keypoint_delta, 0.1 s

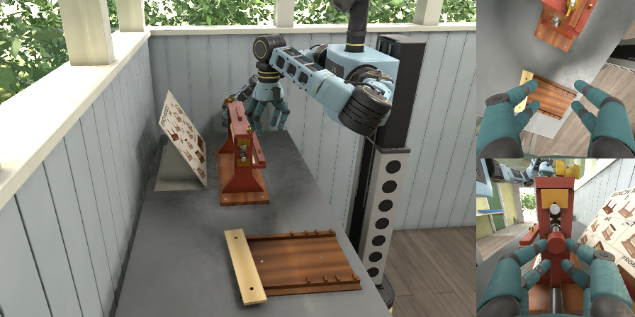R -19 572 1530, 8 0 -100, -100 0 -8, 20, tips 18 -17 130, 19 20 131, -19 16 131, -19 -15 131. L 83 389 1017, 0 100 0, 87 0 50, 52, tips 19 35 131, 19 -34 131, -19 -33 131, -19 33 131. Base. Camera 705, 0 44 90, 100 0 0

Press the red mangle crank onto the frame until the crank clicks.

R500499502507500501491500500t500495500i500506500m500507500r500493500 L495523477496500526499499473t500507500i500491500m500491500r500509500 B500500500
